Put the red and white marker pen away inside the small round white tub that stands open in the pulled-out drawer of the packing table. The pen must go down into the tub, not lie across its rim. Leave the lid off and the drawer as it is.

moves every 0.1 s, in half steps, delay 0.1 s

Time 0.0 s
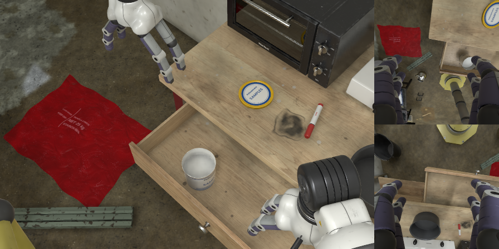C557 R546773340500600500420500560202t529383735i529616735m471616735r471384735e562704224 L447764489500600500580500440202t529617735i529383734m471383734r471617734e333667461

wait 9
L498502501499500498500t500499500i500501500m500501500r500499500
L489508506494498487500t500488500i500512500m500512500r500488500
L480514509490498478500i500512500m500512500r500488500
L476516510490498476500t500490500i500511500m500511500r500489500
L484514508491498480500t500494500i500511500m500511500r500489500
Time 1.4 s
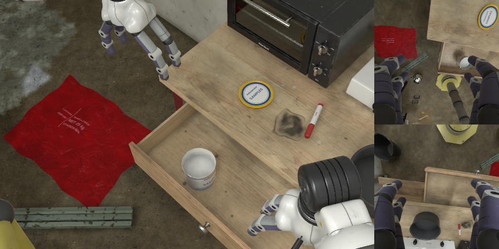C557 R546773340500600500420500560202t529383735i529616735m471616735r471384735e562704224 L445765490510599496580489441185t529606735i529395735m471395735r471605735e325676462

L489512504492500484500t500495500i500511500m500511500r500489500
L487512505493500486500t500494500i500511500m500511500r500489500
L487512505491500486500t500493500i500511500m500511500r500489500
L487512506492498488500t500492500i500511500m500511500r500489500
L489512506494498487500t500492500i500511500m500511500r500489500e490638497
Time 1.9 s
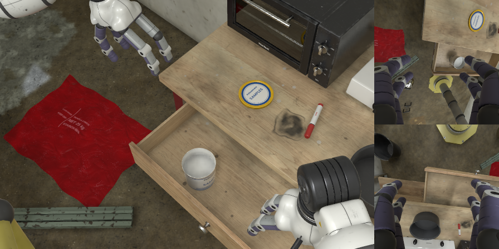C557 R546772340500600500420500560202t529383735i529616735m471616735r471384735e562704224 L442768491526596488577472443158t529595735i529411735m471411735r471589735e311707463

L489516504493498486500t500492500i500511500m500511500r500489500e499638490
L487516505491498486500t500491500i500512500m500512500r500488500e501622485
L489514506491500486500t500491500i500512500m500512500r500488500
L491516503491500486500t500491500i500512500m500512500r500488500
L508516497491498486500t500491500i500512500m500512500r500488500
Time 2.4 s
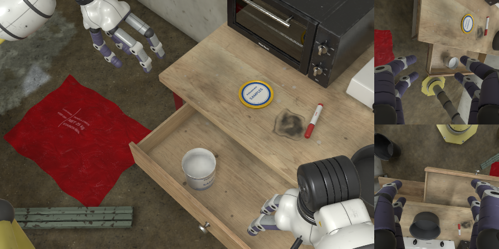C557 R546773340500600500420500560202t529383735i529616735m471616735r471384735e562704224 L440771492541589482572456447126t529581735i529429735m471429735r471571735e311744460

L530516488492498488500t500490500i500512500m500512500r500488500
L561514475496498495500t500490500i500512500m500512500r500488500
L581508466501496502500t500490500i500512500m500512500r500488500
L571502467502496506500t500489499i500512494m500512494r500488494e520428527
L550498479503498503500t500488500i500512487m500512487r500488487
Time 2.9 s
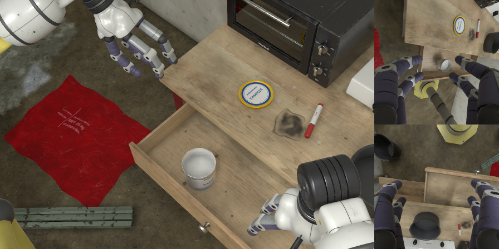C557 R546773340500600500420500560202t529383735i529616735m471616735r471384735e562704225 L454774486545586478571450450092t529565735i529447735m471447735r471553735e313746461

L536500488502500499500t500488500i500513479m500513479r500487479
L534502488499500498500t500488498i500507486m500507486r500493486
L535502486500498500500t500488489i500503490m500503490r500497490e534526507
L535502486t500489483i500502495m500502495r500498495e544544506
L539504484501498502500t500489480e553544507
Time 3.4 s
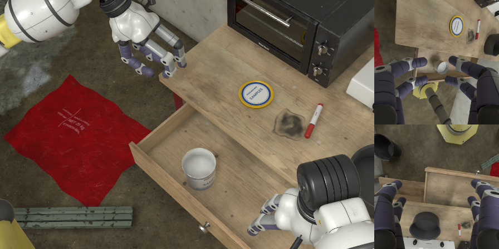C557 R546773340500600500420500560202t529383735i529616735m471616735r471384735e562704225 L463775482543588480573453451057t529545728i529463713m471463713r471537713e320739465

L545504482502500506500t500491494i500504498m500504498r500496498e565538509
L550504479505500507500t500494504i500511496m500511496r500489496e571534509
L552502478504498507500t500502504i500499500m500499500r500501500
L555502477503498508500t500501492i500497501m500497501
L567504473503498509500i500494502m500494502r500506502
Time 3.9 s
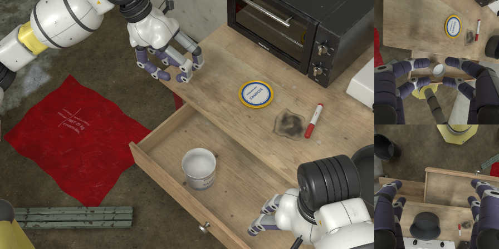C557 R546773340500600500420500560202t529383735i529616735m471616735r471384735e562704225 L476776477539591482576458451042t529536719i529468709m471468709r471532709e338750467

L579508466506498511500
L592508460507498514500
L599508457508498516500
L608508452508498518500
L608512452510498518500
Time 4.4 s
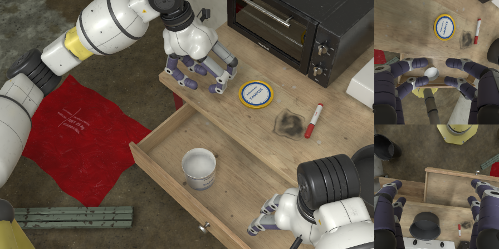C557 R546773340500600499420500560202t529383735i529616735m471616735r471384735e562704225 L498778467527595487582470450046t529536710i529465710m471465710r471535710e370756467

L607512455510498518500e643496467
L606514453510498518500e640480464
L608518452512496515500e622460468
L606520453512496515500e610438470
L603524454510498511500e596430471
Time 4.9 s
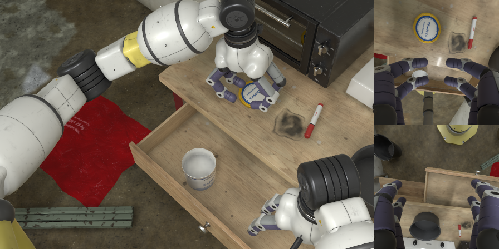C557 R546773340500600499420500560202t529383735i529616735m471616735r471384735e562704225 L526782455509599494587490451046t529536710i529464710m471465710r471535710e409750459

L601528457510498509500e588424467
L600536459506496504500e584434462
L598540460504496501500e580468451
L593552462e573496447
L587564464502498495500e559516446
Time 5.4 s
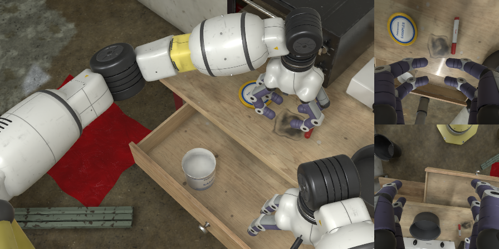C557 R546773340500600500420500560202t529383735i529616735m471616735r471384735e562704225 L553790444497600499588502453046t529536710i529464710m471465710r471535710e438732446

L572574471
L554582477
L530572490
L511556496
L502532499
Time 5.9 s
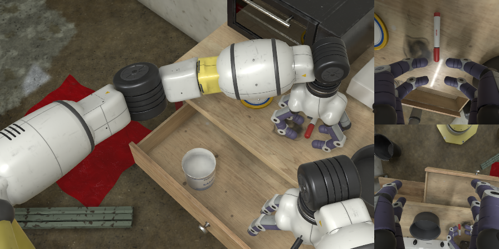C557 R546773340500600500420500560202t529383735i529616735m471616735r471384735e562704224 L567808438497600500589502454046t529536710i529464710m471465710r471535710e452736432

hold
hold
hold
hold
L501502502
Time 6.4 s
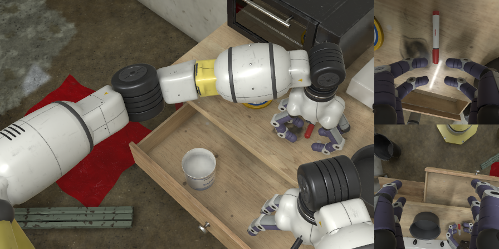C557 R546773340500600500420500560202t529383735i529616735m471616735r471384735e562704224 L567811438500600500589500453046t529536710i529464710m471465710r471535710e450739433

L501506502t500496500i500505500m500505500r500495500
L499518504499498498500
L499532504
L499536504t500498499i500502499m500502499r500498499
L500528500t500501500i500500501m500500501r500500501
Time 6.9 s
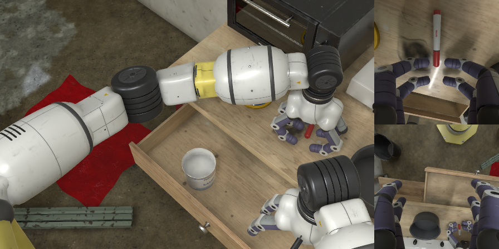C557 R546773340500600500420500560202t529383735i529616735m471616735r471384735e562704224 L567816439500600500589500454037t529532710i529469710m471469710r471531710e450741433

Lt500500499i500504499m500504499r500496499
L500504500500500500500t500500501i500500501m500500501r500500501
Lt500499501
Lt500499501
Lt500495500i500505500m500505500r500495500
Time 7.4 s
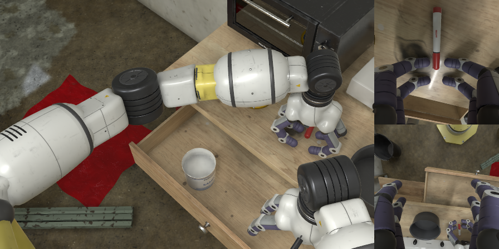C557 R546773340500600500420500560202t529383735i529616735m471616735r471384735e562704224 L567818439500600500589500454036t529531711i529470711m471470711r471530711e450742433

Lt500495500
Lt500495500i500505500m500505500r500495500
Lt500496500i500505500m500505500r500495500
Li500505500m500505500r500495500
Lt500497500i500505500m500505500r500495500
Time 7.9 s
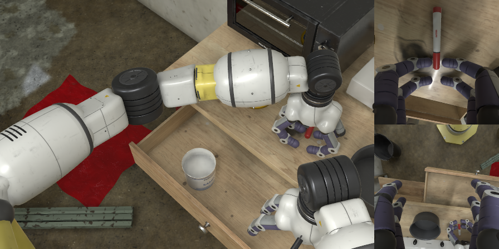C557 R546773340500600500420500560202t529383735i529616735m471616735r471384735e562704224 L567818439500600500589500454022t529525711i529477711m471477711r471523711e450742433

Lt500496500i500505500m500505500r500495500
Lt500496500i500505500m500505500r500495500
Lt500501500i500500499m500505500r500495500
Li500499499m500505500r500495500
Lm500505500r500495500
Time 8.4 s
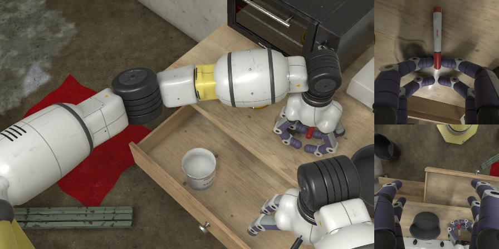C557 R546773340500600500420500560202t529383735i529616735m471616735r471384735e562704224 L567818439500600500589500454017t529523711i529480711m471484711r471516711e450742433

Lm500505500r500495500
Lt500498499i500501499m500501499r500499499
Lt500493497i500508497m500506496r500494496
Lt500489496i500514494m500512493r500488493
Lt500489495i500516492m500514492r500486492
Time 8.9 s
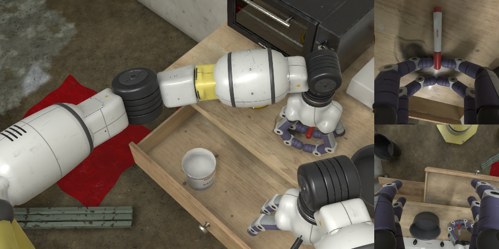C557 R546773340500600500420500560202t529383735i529616735m471616735r471384735e562704224 L567818439500600500589500454015t529521710i529481710m471489709r471511709e450742433

L498494501
L497480499t500489494i500516492m500514492r500486492
L493460498496496501500m500514493
L485444494491488503500r500486493
L474436492484482508500
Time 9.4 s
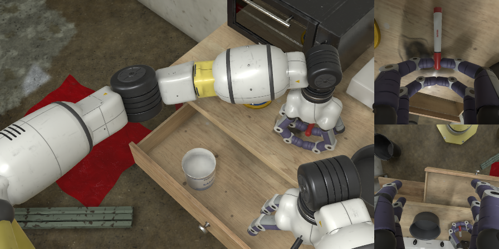C557 R546773340500600500420500560202t529383735i529616735m471616735r471384735e562704224 L566813438500600498590499457013t529520710i529482710m471490709r471510709e449741434

L462436488478478510500
L452436485476474510500
L444444485474472509500
L440454485471472508500e456492543
L436462486469470509500e441492550
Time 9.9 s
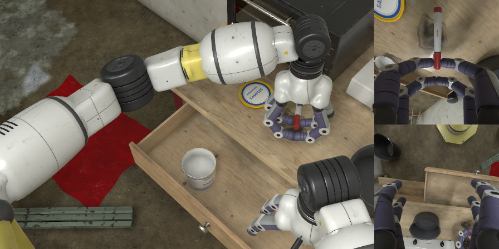C557 R546773340500600500420500560202t529383735i529616735m471616735r471384735e562704224 L554796434497598479598498478013t529520710i529482710m471490709r471510709e443737440

L436464486468470507500e432492553
L435470484468472505500
L433474485467472503500
L434480487468472500500
L432482487468472500500
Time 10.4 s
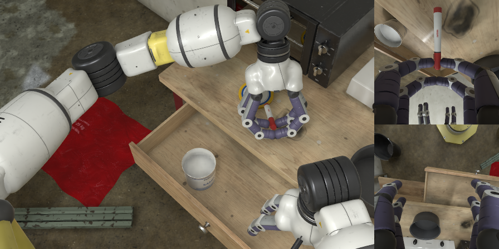C557 R546773340500600500420500560202t529383735i529616735m471616735r471384735e562704224 L538788428504590456600499506013t529520710i529482710m471490709r471510709e423739455

L430484488468474498500
L433488489467474497500
L430492488466472495500
L432496487468472492500
L430500488470472491500
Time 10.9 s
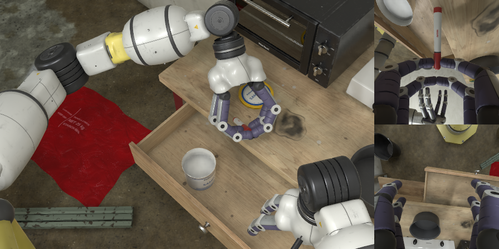C557 R546773340500600501420500560202t529383735i529616735m471616735r471384735e562704224 L523784424520578440595499530013t529520710i529482710m471490709r471510709e393749465

L429502491471474489500
L433506491471474489500
L433512491473474488500
L440516491474474486500e354466500
L442522492476474485500e360440498
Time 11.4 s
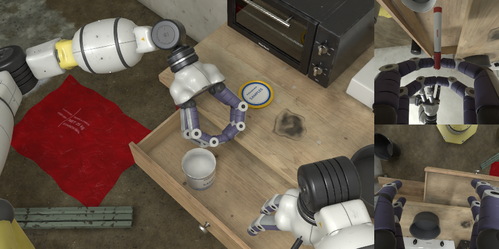C557 R546773340500600501420500560202t529383735i529616735m471616735r471384735e562704224 L504784421545558433583499555013t529520710i529482710m471490709r471510709e354752468

L449530494478476486500e381444492
L459538497483480487500e409460489
L475540500489486491500
L485536501492494496500
L494522500496498499500
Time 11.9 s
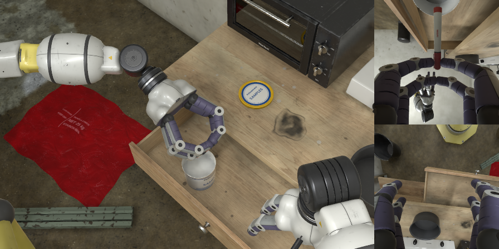C557 R546773340500600500420500560202t529383735i529616735m471616735r471384735e562704224 L495792420563543435572500570013t529520710i529482710m471490709r471510709e326740466

L498510501
hold
hold
L499518503
L496538506
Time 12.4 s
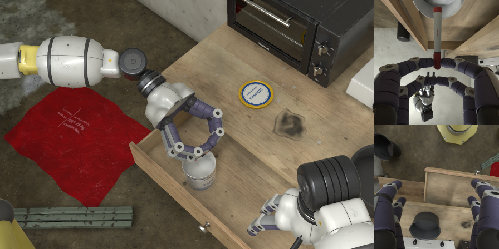C557 R546773340500600500420500560202t529383735i529616735m471616735r471384735e562704224 L495794420563542435571500570013t529520710i529482710m471490709r471510709e325740466

L494556506
L492564507502500499500
L492568507
L493566509
L494558508
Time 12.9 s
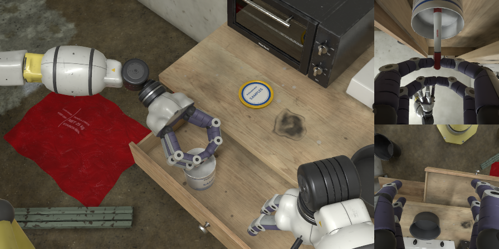C557 R546773340500600500420500560202t529383735i529616735m471616735r471384735e562704224 L493808421563542435572500570013t529520710i529482710m471490709r471510709e326745465

L494548506
L495536504
L497524503
L500512500
L500504500
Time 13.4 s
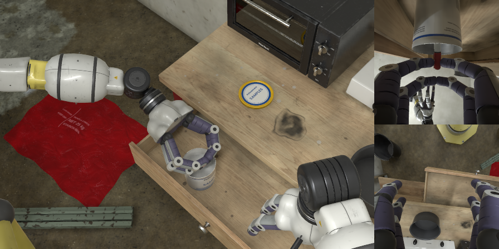C557 R546773340500600500420500560202t529383735i529616735m471616735r471384735e562704224 L492820423563542435572500570013t529520710i529482710m471490709r471510709e326750464

hold
hold
Lt500491496i500512495m500511494r500489494
Lt500497498i500504498m500504498r500496498
Lt500501500i500499500m500499500r500501500
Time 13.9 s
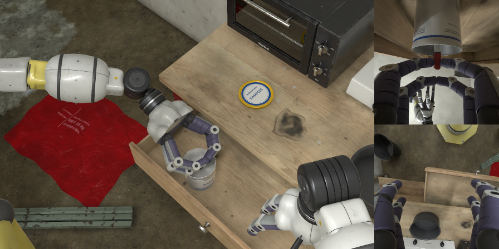C557 R546773340500600500420500560202t529383735i529616735m471616735r471384735e562704224 L492820423563543435572500570013t529520711i529481710m471490709r471510709e326750464

Lt500503500i500497500m500497500r500503500
Lt500505500i500496500m500495500r500505500
Lt500516500i500484499m500480500r500520500
Lt500512500i500486500
Lt500505500i500492501m500485501r500515501
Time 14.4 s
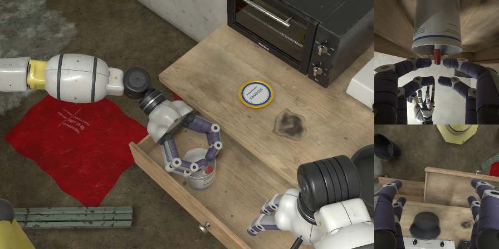C557 R546773340500600500420500560202t529383735i529616735m471616735r471384735e562704224 L492820423563543435572500570036t529532711i529471710m471477710r471523710e326750464

L500498500i500500501
L499478503503500501500
L496454506506500504500i500501500
L491426510512500511500
L487410513517502518500
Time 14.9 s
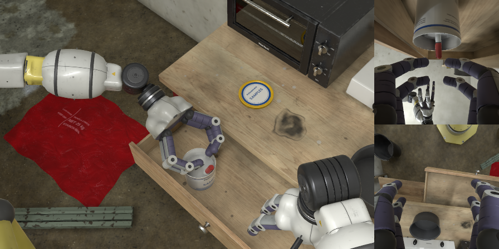C557 R546773340500600500420500560202t529383735i529616735m471616735r471384735e562704224 L491814424562546437571500570040t529533711i529467711m471468711r471532711e325747465

L484410516517502518500
L483418519513502514500
L484438516509502507500
L489458510503502503500
L495478504
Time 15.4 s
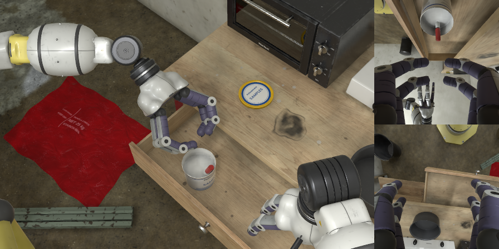C557 R546773340500600500420500560202t529383735i529616735m471616735r471384735e562704225 L486794428556561444571499570040t529533711i529467711m471468711r471532711e322732467

L499492503498502501500
hold
hold
hold
hold
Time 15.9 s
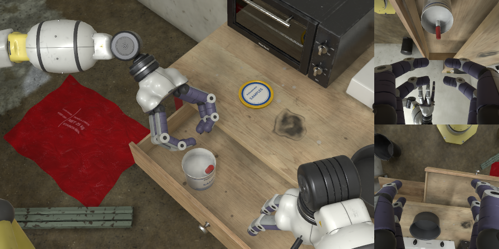C557 R546773340500600500420500560202t529383735i529616735m471616735r471384735e562704224 L486792429556561443572500570040t529533711i529467711m471468711r471532711e322732467

hold
hold
hold
hold
hold
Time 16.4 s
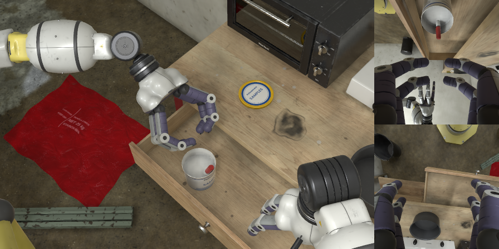C557 R546773340500600500420500560202t529383735i529616735m471616735r471384735e562704224 L486792429556560443572500570040t529533711i529467711m471468711r471532711e322732467

hold
hold
hold
hold
hold
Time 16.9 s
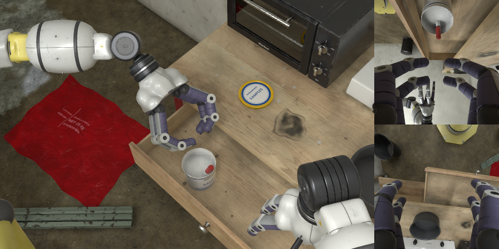C557 R546773340500600500420500560202t529383735i529616735m471616735r471384735e562704224 L486792429555560443572500570040t529533711i529467711m471468711r471532711e322732467

done
